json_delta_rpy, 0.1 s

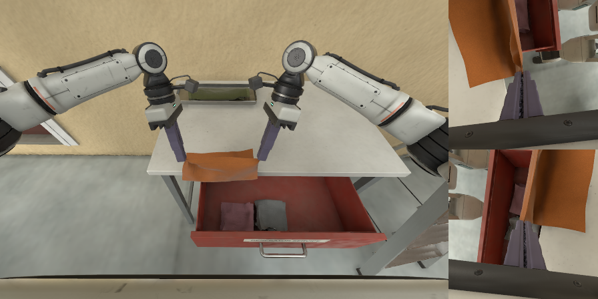R 444 -111 919, -33 20 -92, 94 2 -33, 1. L 444 129 914, -34 -14 -93, -94 2 34, 2. Base. Head 0 52. Camera 145 0 1328, 62 0 -79, 0 -100 0

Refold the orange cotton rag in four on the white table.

{"right": {"position": {"x": 8.1, "y": -0.8, "z": -3.1}, "grip": 0.00}, "left": {"position": {"x": 7.1, "y": -0.5, "z": -2.9}, "rotation": {"roll": 0.0, "pitch": 0.4, "yaw": 0.0}, "grip": 0.04}}
